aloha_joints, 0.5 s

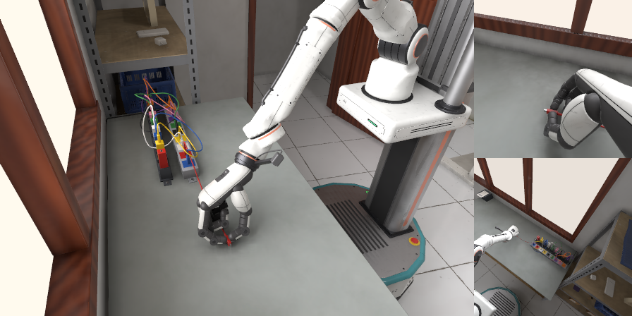R joints -20 51 90 -47 -11 86, 751 342 13, 2 47 -88, 100 -3 0, 0, tips 25 53 153, 27 78 156, 10 62 95, -14 57 86, -30 57 77. Torso joints 566. Base. Camera 882 820 651, -25 -76 -61, -95 31 0
[-0.356, 0.889, 1.572, -0.816, -0.188, 1.508, 0.00, 0.025, 0.053, 0.153, 0.027, 0.078, 0.156, 0.010, 0.062, 0.095, -0.014, 0.057, 0.086, -0.030, 0.057, 0.077, 0.566, 0.000, 0.000, 0.000]

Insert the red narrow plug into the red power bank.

[-0.357, 0.848, 1.583, -0.986, -0.167, 1.670, 0.00, 0.026, 0.057, 0.152, 0.027, 0.074, 0.154, 0.010, 0.064, 0.089, -0.014, 0.060, 0.080, -0.031, 0.059, 0.072, 0.566, 0.000, 0.000, 0.000]
